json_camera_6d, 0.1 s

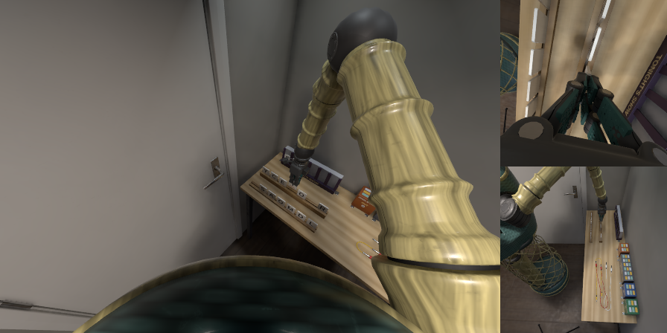R 235 76 995, 0 66 75, 67 -55 49, 4. Base. Head 2 48. Camera 1692, 0 -67 -74
{"arm": {"position": [0.235, 0.076, 0.995], "rotation": [-0.739, -0.507, 0.443, 0.674, -0.554, 0.489], "gripper": 0.004}, "base": [0.000, 0.000, 0.000], "head": [0.035, 0.839]}

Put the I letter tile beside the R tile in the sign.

{"arm": {"position": [0.244, 0.039, 0.975], "rotation": [-0.739, -0.504, 0.447, 0.674, -0.551, 0.493], "gripper": 0.000}, "base": [0.000, 0.000, 0.000], "head": [0.035, 0.838]}
